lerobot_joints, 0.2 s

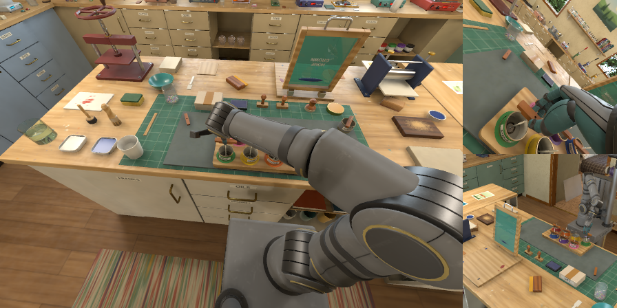R joints -78 -8 -32 118 -41 49 67, 386 224 128, 0 0 -100, 100 0 0, 12, tips 13 28 105, 20 53 105, 5 53 105. Torso joints 470. Base. Head 6 54. Camera 11 166 572, 58 6 -81, 10 -99 0
{"j1.pos": -78.2, "j2.pos": -8.3, "j3.pos": -32.4, "j4.pos": 117.7, "j5.pos": -40.8, "j6.pos": 48.5, "j7.pos": 67.1, "grip.pos": 15, "thumb_x.pos": 12.6, "thumb_y.pos": 28.1, "thumb_z.pos": 104.5, "index_x.pos": 19.9, "index_y.pos": 52.7, "index_z.pos": 105.5, "middle_x.pos": 5.2, "middle_y.pos": 52.5, "middle_z.pos": 105.4, "t1.pos": 469.9, "forward.pos": 0.0, "left.pos": 0.0, "turn_left.pos": 0.0, "pan.pos": 5.8, "tilt.pos": 54.5}

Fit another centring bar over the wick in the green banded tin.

{"j1.pos": -78.1, "j2.pos": -8.0, "j3.pos": -32.6, "j4.pos": 118.3, "j5.pos": -40.9, "j6.pos": 47.2, "j7.pos": 66.8, "grip.pos": 0, "thumb_x.pos": 12.8, "thumb_y.pos": 32.2, "thumb_z.pos": 103.4, "index_x.pos": 19.6, "index_y.pos": 50.5, "index_z.pos": 104.9, "middle_x.pos": 5.1, "middle_y.pos": 50.4, "middle_z.pos": 104.7, "t1.pos": 469.9, "forward.pos": 0.0, "left.pos": 0.1, "turn_left.pos": 0.0, "pan.pos": 5.8, "tilt.pos": 54.5}
